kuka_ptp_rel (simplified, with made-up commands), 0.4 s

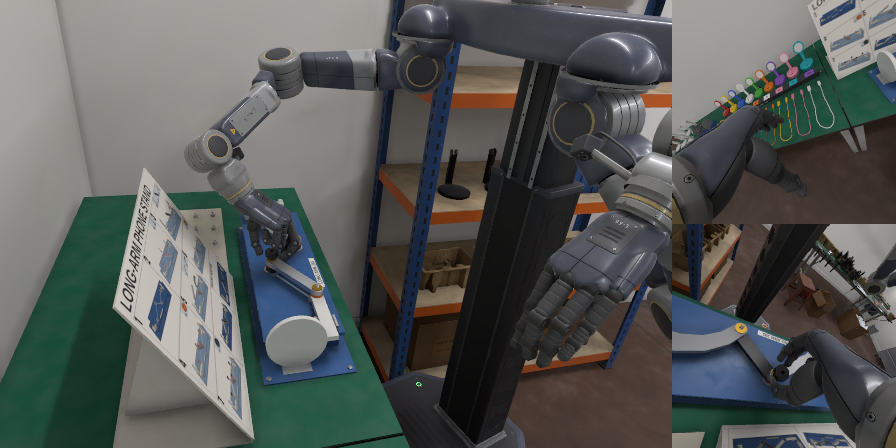R joints 31 82 -107 65 -56 88 60, 446 -154 97, 0 1 -100, -84 54 0, 34, tips 14 22 124, 24 71 125, 6 71 125, -10 40 65, -22 40 57. L joints 91 49 -41 123 65 -110 -1, 337 398 279, 0 0 -100, -100 0 0, 96, tips 15 12 123, 21 -106 124, 4 -106 125, -13 -107 122, -28 -104 102. Torso joints 619. Base. Camera 781 629 613, -47 -75 -47, -87 50 6

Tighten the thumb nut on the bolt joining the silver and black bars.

R: PTP_REL {A1 -12.60, A2 2.15, A3 -3.71, A4 -3.50, A5 -10.27, A6 12.53, A7 -30.81}
R: GRIP(28.7)
R: SET_thumb({thumb_x 0.8, thumb_y 4.4, thumb_z -0.1})
R: SET_index({index_x 0.1, index_y -3.9, index_z 0.0})
R: SET_middle({middle_x 0.0, middle_y -5.1, middle_z 0.0})
R: SET_little({little_x 0.8, little_y -1.0, little_z 0.8})
L: PTP_REL {A1 0.02, A2 0.00, A3 0.02, A4 0.06, A5 0.03, A6 -0.03, A7 0.03}
